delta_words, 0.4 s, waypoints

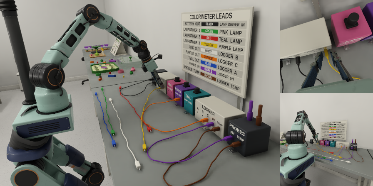R 100 421 1327, 41 91 12, 27 0 -96, 30. Base. Camera 1266, -2 33 94, 100 7 0

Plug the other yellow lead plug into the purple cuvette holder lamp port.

R left 4 up 6 near 1 tipaway 0 close 1 B500500500
